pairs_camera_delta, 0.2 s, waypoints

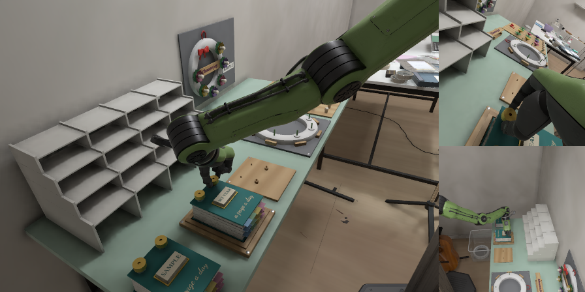R -14 82 695, -1 79 61, 52 -52 68, 10, tips 16 30 124, 15 64 125, 7 45 63, -10 43 55. Base. Camera 518, -5 -85 -53

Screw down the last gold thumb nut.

position x=+1 y=+0 z=+1 rotation rx=-0.6 ry=-0.8 rz=-1.5 grip=-10 thumb thumb_x=+1 thumb_y=+9 thumb_z=-2 index index_x=+2 index_y=-9 index_z=-2 middle middle_x=+0 middle_y=+0 middle_z=+0 ring ring_x=+0 ring_y=-1 ring_z=+0 | base forward=+0 left=+0 turn_left=+0.0
